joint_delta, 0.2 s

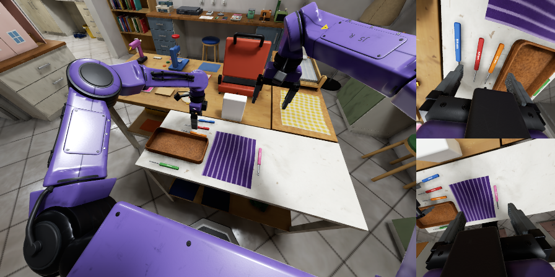R joints 128 10 59 63 98 109 -172, 570 -61 281, 0 0 -100, 0 -100 0, 94. L joints 119 27 40 76 -29 -84 -29, 583 231 83, -8 4 -100, -99 -12 7, 94. Torso joints 669. Base. Camera 121 23 596, 57 18 -80, 31 -95 0

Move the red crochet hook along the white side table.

R499500500500500500500500 L475529552491445513488500 B500500500
